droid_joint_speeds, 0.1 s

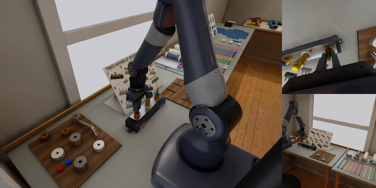R joints 13 37 111 0 32 -13, 398 -77 122, 0 0 -100, 0 100 0, 19. Torso joints 584. Base. Camera 56 388 655, 45 -65 -61, -81 -59 3

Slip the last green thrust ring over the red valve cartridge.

[0.00, 0.07, 0.00, 0.00, -0.07, 0.00, 0.91, 0.000, 0.000, 0.000, 0.00]
